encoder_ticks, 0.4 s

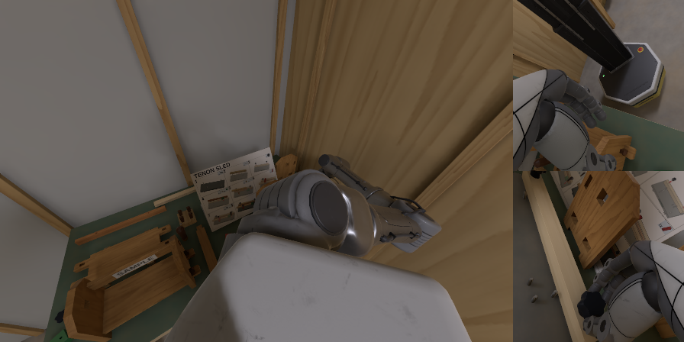R joints -54 30 53 94 93 -65 -62, -13 -713 907, -1 1 -100, 100 -4 -1, 25, tips 15 31 133, 26 74 135, 6 69 133, -11 46 60. L joints 103 44 -116 86 -41 64 44, 570 75 1139, 31 -10 -95, 94 16 29, 44, tips 14 -21 134, 25 -81 135, 7 -81 136, -11 -44 71. Torso joints 890. Base. Head -75 42. Camera 74 -85 1596, 20 -72 -67, -96 -26 0
1434,2391,2647,3121,3101,1312,1338,25,15,31,133,26,74,135,6,69,133,-11,46,60,3220,2544,730,3032,1579,2775,2545,44,14,-21,134,25,-81,135,7,-81,136,-11,-44,71,890,0,0,2048,1199,2522

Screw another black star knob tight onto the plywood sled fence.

1500,2199,2674,3305,2631,1412,1962,10,16,65,118,23,54,128,6,57,128,-11,46,60,3221,2544,730,3031,1579,2776,2545,44,13,-21,134,25,-82,135,7,-81,136,-11,-44,71,889,0,0,2048,1199,2522
